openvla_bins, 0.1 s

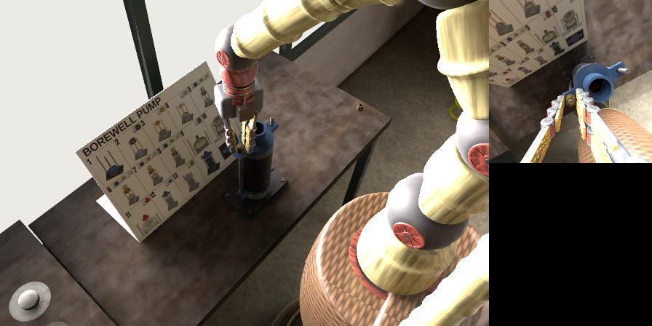R -10 -46 1018, 1 59 81, 94 -28 20, 24. Base. Camera 1060, -1 -59 -81

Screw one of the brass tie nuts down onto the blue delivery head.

128 128 128 128 128 128 0 128 128 128
